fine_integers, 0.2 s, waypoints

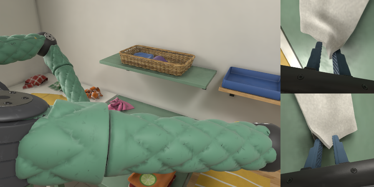R 696 -103 833, 39 47 -79, 69 42 59, 22. L 568 74 831, 35 52 -78, -61 -50 -61, 22. Base. Camera -31 -546 1558, 77 43 -46, 50 -87 3
69634,-10262,83257,13241,25302,9511,2189,56842,7411,83051,-22637,9894,-1539,2198,0,0,0

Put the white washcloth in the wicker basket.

69287,-10674,83814,13242,25303,9508,2189,56569,7020,83622,-22628,9882,-1562,2198,-4,-9,0
